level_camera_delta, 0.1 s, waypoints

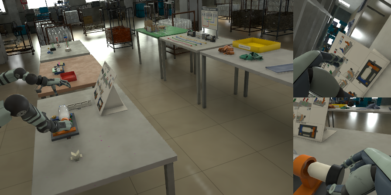R -543 705 1297, -25 66 71, 94 -1 35, 22, tips 12 16 104, 12 63 105, 6 38 52, -8 36 46. L -602 563 1538, 33 89 33, -87 42 -27, 81, tips 13 10 103, 20 -89 104, 5 -89 105, -9 -34 55. Base. Camera 794, -4 40 92, 100 10 0

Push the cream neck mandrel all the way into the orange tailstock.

R496500512500500500485t505541482i507461481m500500500r500499501 L500500500500500500500t499500500i500500500m500500500r500500500 B500500500
